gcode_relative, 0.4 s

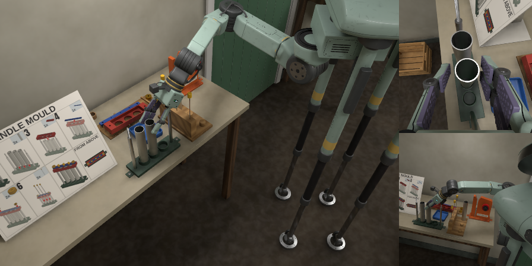R 750 229 172, 47 44 -77, 67 -75 -1, 47. Base. Camera 525 1042 1003, 5 -69 -73, -100 -8 1

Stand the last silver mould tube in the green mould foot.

G91 G1 X-0.1 Y0.1 Z9.0 A0.0 B0.0 C0.0 S47.4
